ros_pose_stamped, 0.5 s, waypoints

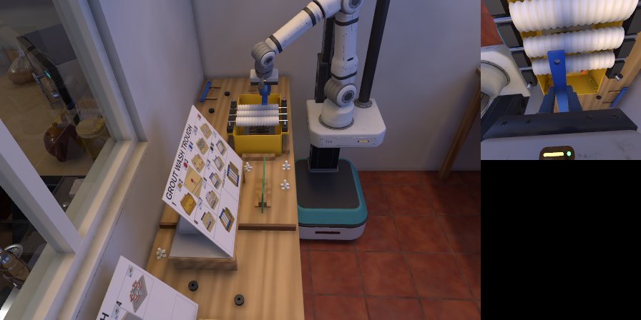R 150 -334 207, -36 -1 -93, -1 -100 1, 23. Base. Camera 1406 -283 964, -73 -11 -67, -8 99 -8
pose: {position: {x: 0.1496, y: -0.3343, z: 0.2073}, orientation: {x: 0.983, y: -0.005, z: -0.182, w: 0.004}}
gripper: {position: 0.0226}
base: {forward: 0.0000, left: 0.0000, turn_left: 0.000}

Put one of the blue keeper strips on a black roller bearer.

pose: {position: {x: 0.2345, y: -0.2560, z: 0.2049}, orientation: {x: 0.984, y: 0.001, z: -0.178, w: 0.002}}
gripper: {position: 0.0000}
base: {forward: 0.0002, left: 0.0000, turn_left: -0.001}
